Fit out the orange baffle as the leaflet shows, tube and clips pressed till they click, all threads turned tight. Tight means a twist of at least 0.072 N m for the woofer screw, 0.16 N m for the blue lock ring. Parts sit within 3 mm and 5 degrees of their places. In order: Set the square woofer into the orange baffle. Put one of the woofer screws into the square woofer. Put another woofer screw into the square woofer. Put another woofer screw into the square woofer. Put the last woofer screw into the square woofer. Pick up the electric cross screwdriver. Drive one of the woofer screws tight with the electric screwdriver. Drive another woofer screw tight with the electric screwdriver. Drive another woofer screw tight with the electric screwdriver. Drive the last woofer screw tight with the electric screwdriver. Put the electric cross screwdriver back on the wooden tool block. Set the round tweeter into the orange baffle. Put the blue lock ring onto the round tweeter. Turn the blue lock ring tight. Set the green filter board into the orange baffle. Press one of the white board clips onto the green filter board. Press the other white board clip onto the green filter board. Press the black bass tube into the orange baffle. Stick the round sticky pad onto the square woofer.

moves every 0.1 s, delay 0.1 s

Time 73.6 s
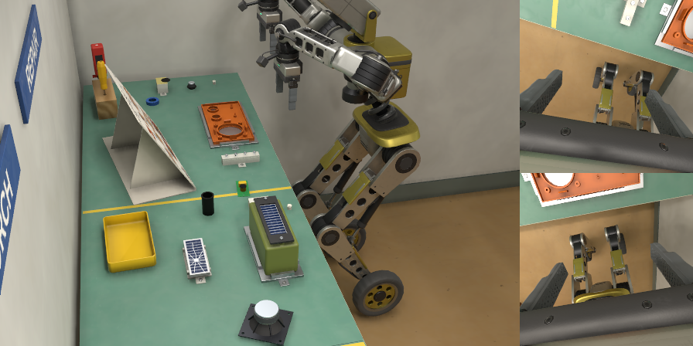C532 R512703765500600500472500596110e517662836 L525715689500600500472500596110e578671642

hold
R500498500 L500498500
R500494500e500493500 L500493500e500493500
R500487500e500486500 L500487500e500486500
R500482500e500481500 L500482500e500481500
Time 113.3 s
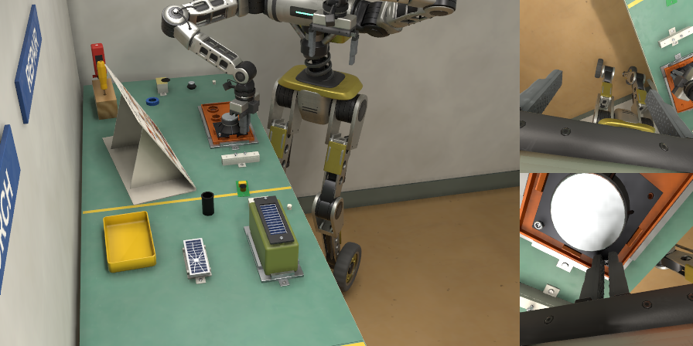C532 R493763724499600502554499584008e436677755 L556676675500600500412500547110e627633680

R500500500
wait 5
R500500500500500500510
hold
hold
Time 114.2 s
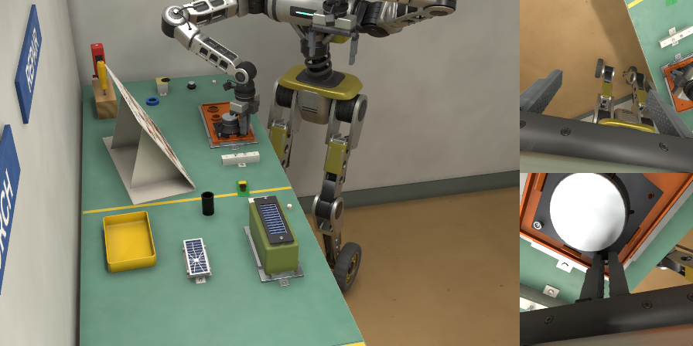C532 R493763724499600502554499584018e436677755 L556676675500600500412500547110e627633680

hold
R500499500
R500494500500498500500
R500488498500493500500
R500487492500483500500
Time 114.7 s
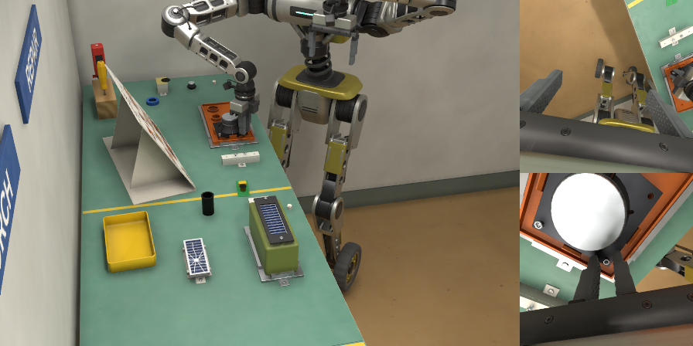C532 R493762724499600502553499585018e436677755 L556676675500600500412500547110e627633680

R500490485500474500503
R501494479499468500500
R501497477499466500500
R500499477500465500500
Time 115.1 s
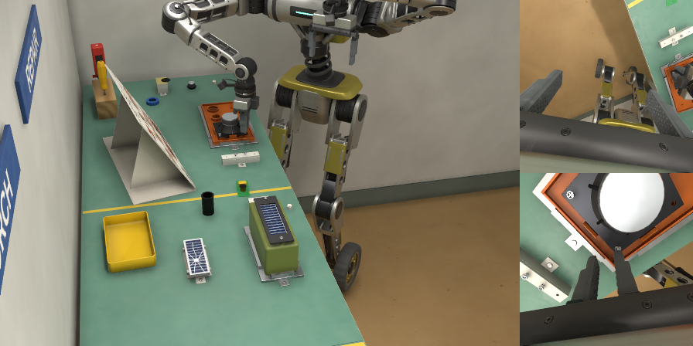C532 R493757718499600501519499598021e438673752 L556676675500600500412500547110e627633680

R500500476500465499500
R501501476500465499500e509494487
R501501476499464500503
R501502476499464500500
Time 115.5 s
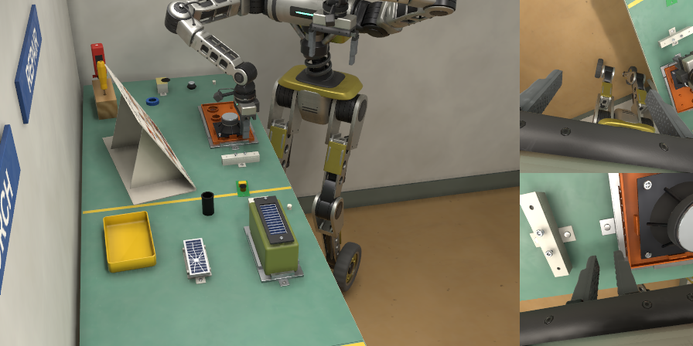C532 R493757707499600501467499594021e442671746 L556676675500600500412500547110e627633680

R500502476500465499500
R500504475500469499500
R501507473500474500500
R502510477500484500500
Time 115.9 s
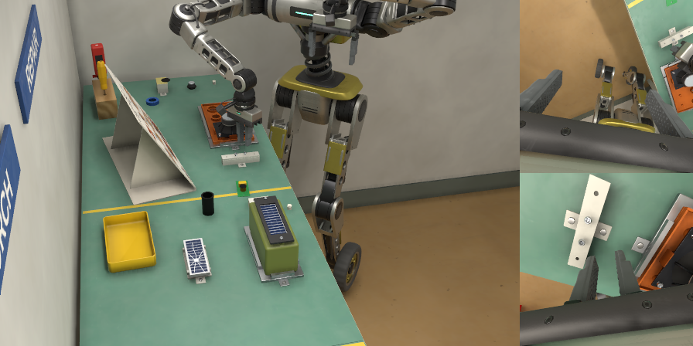C532 R493758696500600500425500566024e446671741 L556676675500600500412500547110e627633680

R501511483500494500500
R500508491
R500503497499500500500
hold
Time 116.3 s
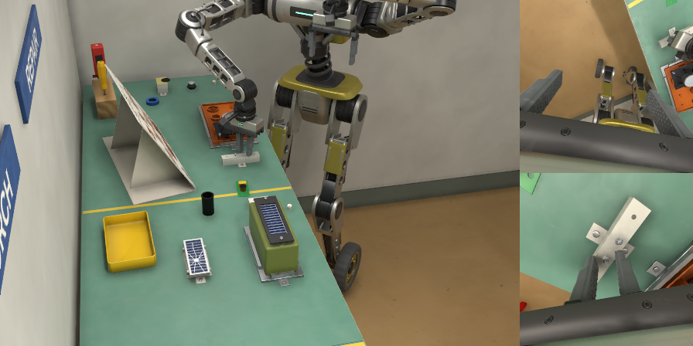C532 R494763689500600501416500554024e451675736 L556676675500600500412500547110e627633680

hold
R499500500500500500493
hold
hold
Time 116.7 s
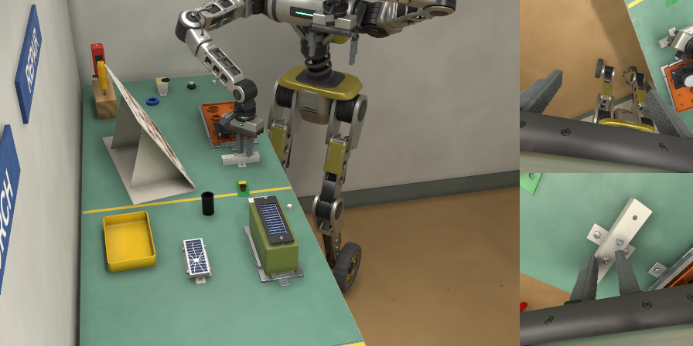C532 R494763689500600500416500554017e451675736 L556676675500600500412500547110e627633680

hold
R500500500500500500483
hold
hold
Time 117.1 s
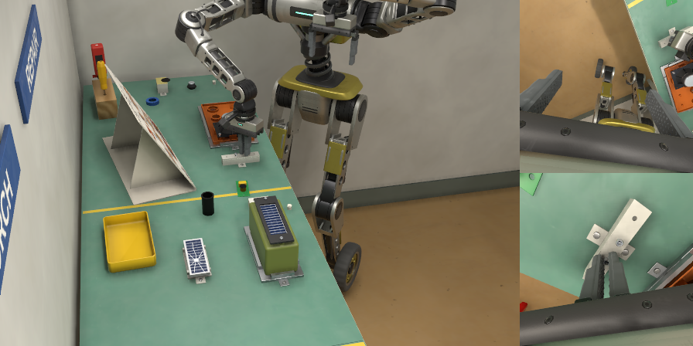C532 R494763689500600500416500554008e451675737 L556676675500600500412500547110e627633680

hold
R501491501
R503483504
R510482513
R518485524
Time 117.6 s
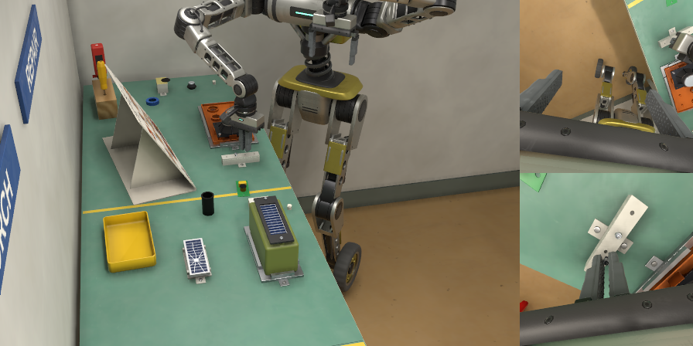C532 R495758690500600500416500554008e450673737 L556676675500600500412500547110e627633680

R524487535e496488502
R527490543e498488502
R522493548
R514496551
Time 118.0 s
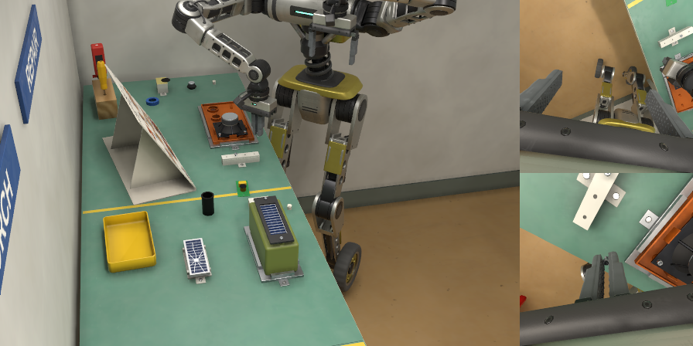C532 R506753706500600499416500554008e448667738 L556676675500600500412500547110e627632680

R500497551
R487498550
R476500546
R468502542
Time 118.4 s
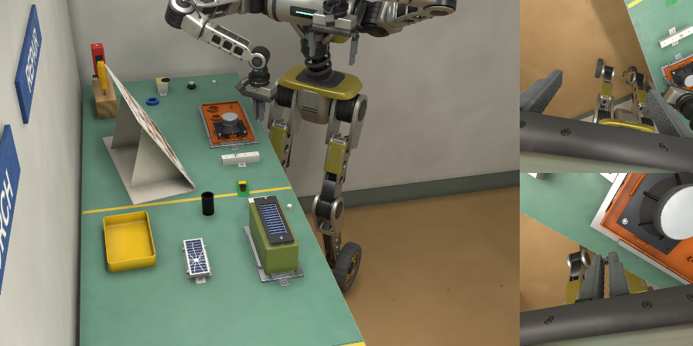C532 R504751729500600499416501554008e442666745 L556676675500600500412500547110e627633680

R468505535
R472507527e478509547
R480510518e485516539
R487511511e492518527
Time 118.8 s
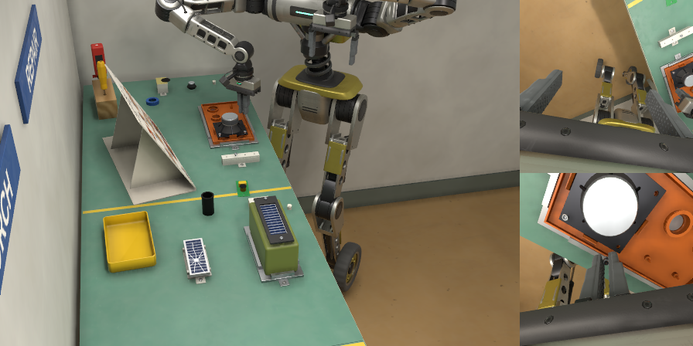C532 R491754743501600499416501554008e431668766 L556676675500600500412500547110e627633680

R494507505
R498502501
hold
hold
hold
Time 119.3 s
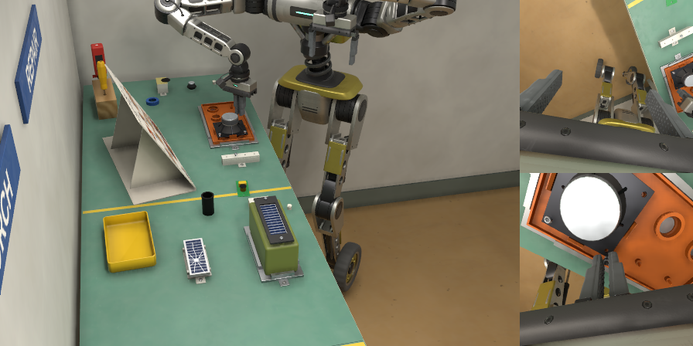C532 R489756745500600500416500554008e429672773 L556676675500600500412500547110e627633680

R500502500499500500500
R500504499
R500505499499500499500
R500505500499500499500e499508507
R500505500e499509506
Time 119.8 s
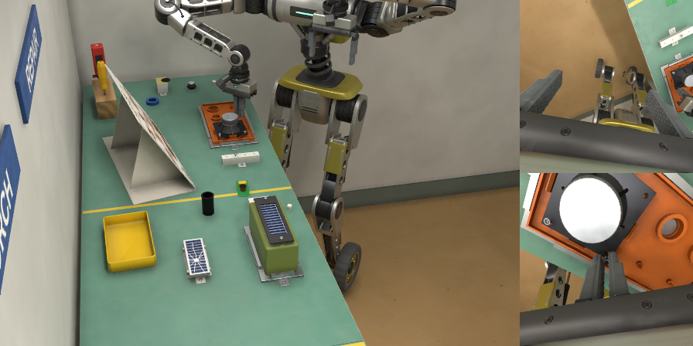C532 R488758744501600499416501554008e429673773 L556676675500600500412500547110e627633680

R500505500e500509504
R500505500
R500505500
hold
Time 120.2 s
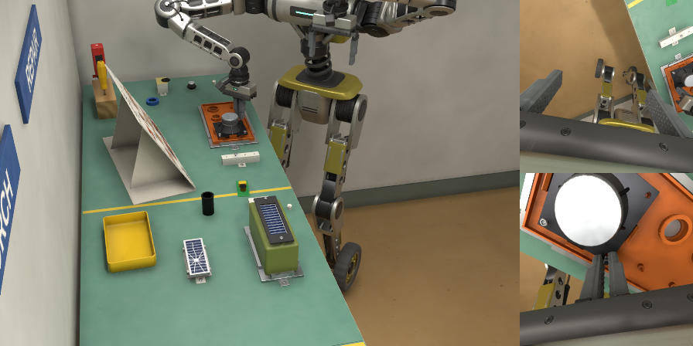C532 R488760745501600498416502554008e428677776 L556676675500600500412500547110e627633680

R500502500
R500502500
R500502500
R500502500
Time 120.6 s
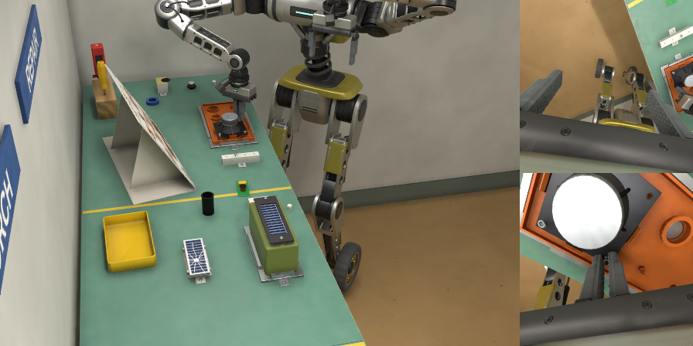C532 R488761744501600498416502554008e429678775 L556676675500600500412500547110e627633680

R500502500
R501503500
R501503500
R500503500
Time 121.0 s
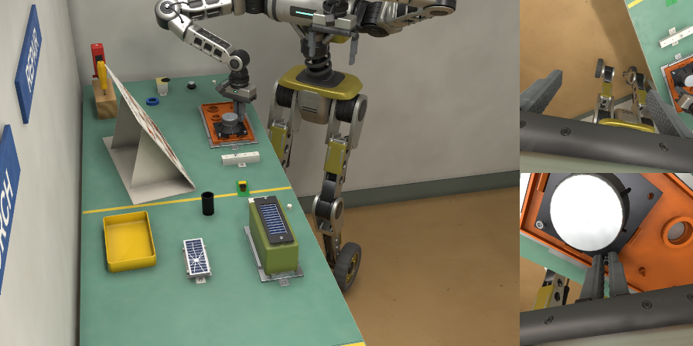C532 R489762745501600498416502554008e429678775 L556676675500600500412500547110e627633680

R499504500
R500504500
R500500500
hold
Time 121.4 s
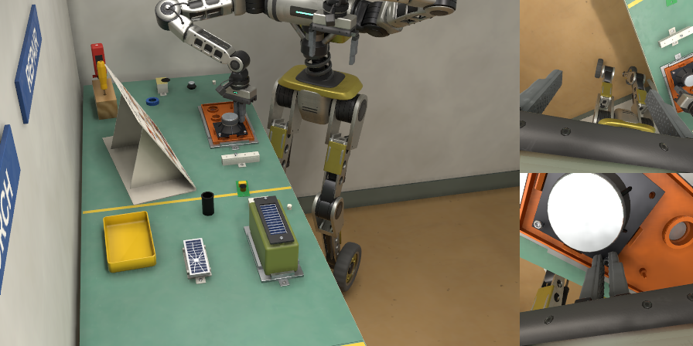C532 R489763745501600498416502554008e429679775 L556676675500600500412500547110e627632680

hold
hold
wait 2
R500500500500500500510
hold
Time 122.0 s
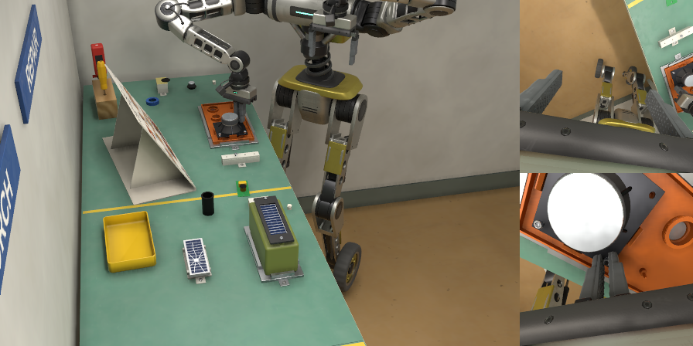C532 R489763745501600498416502554010e429679775 L556676675500600500412500547110e627633680

hold
hold
R500496500500501500500
R500487499500504500500
R504478495500511500500
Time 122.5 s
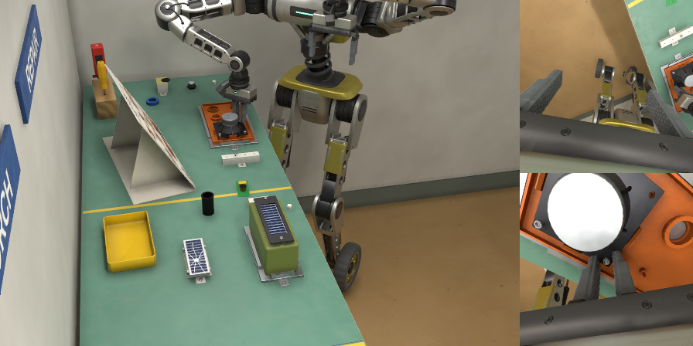C532 R489762745501600498416502554018e429678775 L556676675500600500412500547110e627633680

R512472486500520500500
R520474476500528500503
R527485465501533500500
R530496457501535500500e523508448
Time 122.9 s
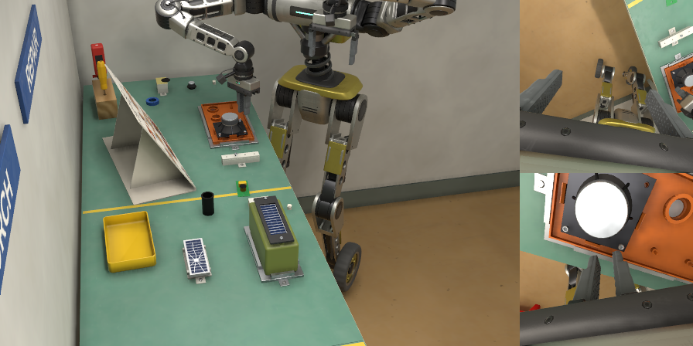C532 R493751739500600498435502576020e430676769 L556676675500600500412500547110e627633680

R526503452500536500500e526510454
R516506449500536500500e523511466
R503508448500536499500e517509478
R489508448500536499503
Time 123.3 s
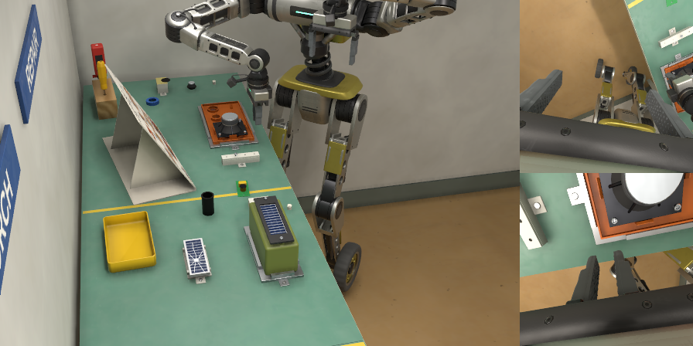C532 R504752718499600499483501599021e441680749 L556676675500600500412500547110e627632680

R477508451500536500500
R470509456499533500500
R467513461499529500500
R469516469499521500500
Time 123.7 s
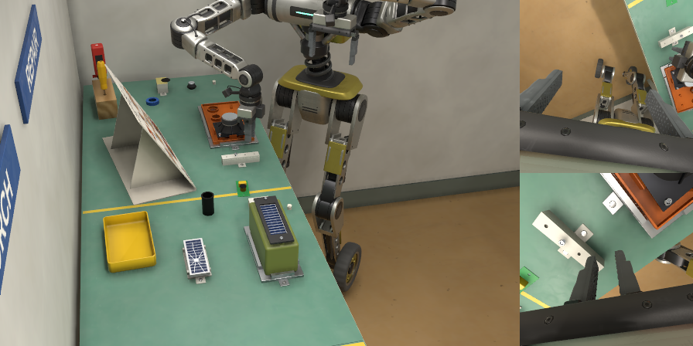C532 R496755697500600500536500593024e445683744 L556676675500600500412500547110e627633680

R479517480499510500500
R488515491
R494508497
hold
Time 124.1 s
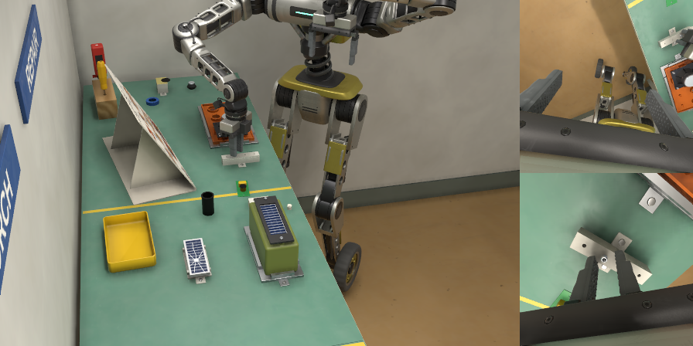C532 R487762687500600500554500584024e446687743 L556676675500600500412500547110e627633680

hold
R500501500500500500493
R501501500
R501500501500500500483
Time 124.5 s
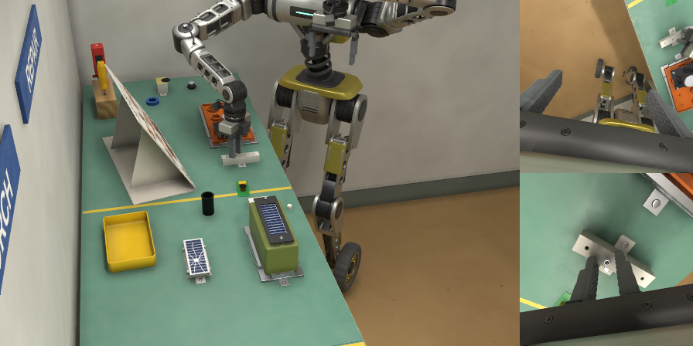C532 R486763687500600500554500584017e446687744 L556676675500600500412500547110e627633680

hold
hold
hold
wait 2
R499490501
